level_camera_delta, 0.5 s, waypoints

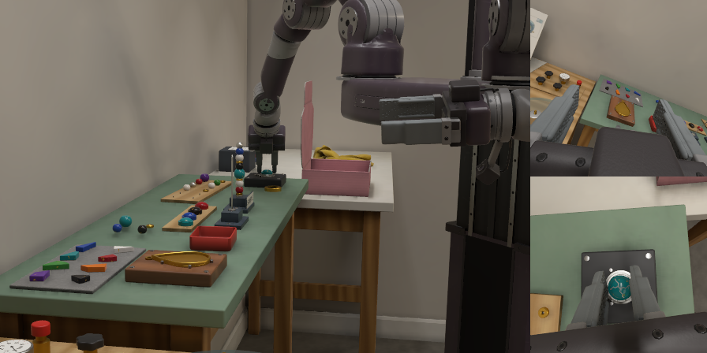R 9 296 1926, 2 86 51, 100 0 -3, 29. L 166 84 962, -99 7 13, 12 -21 97, 94. Base. Camera 1245, 0 17 99, 100 -1 0

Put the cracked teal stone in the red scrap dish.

R489374428500482499494 L500500500 B500500500
